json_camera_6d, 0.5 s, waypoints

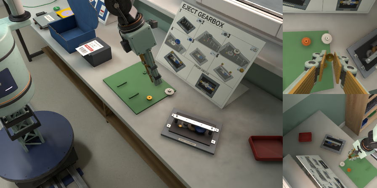R 55 -64 949, 35 68 64, 40 51 -76, 20. Camera 757, 0 -69 -72
{"arm": {"position": [0.055, -0.064, 0.949], "rotation": [0.847, -0.523, 0.095, 0.401, 0.512, -0.760], "gripper": 0.020}}

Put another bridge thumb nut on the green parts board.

{"arm": {"position": [0.033, -0.052, 1.005], "rotation": [0.969, -0.201, 0.143, 0.244, 0.693, -0.678], "gripper": 0.014}}
